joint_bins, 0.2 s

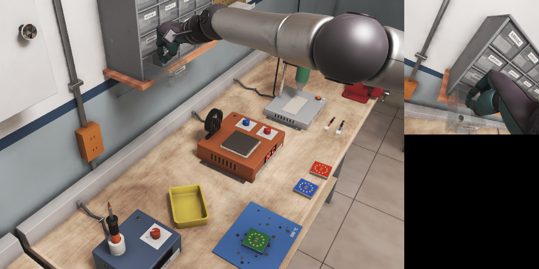R joints -35 73 -71 74 96 21 -30, 798 -44 446, 36 -11 -93, 84 -38 38, 0, tips 15 40 124, 16 52 125, 6 45 63, -10 43 56, -22 41 51. Torso joints 928. Camera 312 734 901, 33 -71 -62, -90 -44 2

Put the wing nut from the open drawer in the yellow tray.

125 126 125 132 137 124 121 0 128 128 128 128 128 128 128 128 128 128 128 128 128 128 128 128
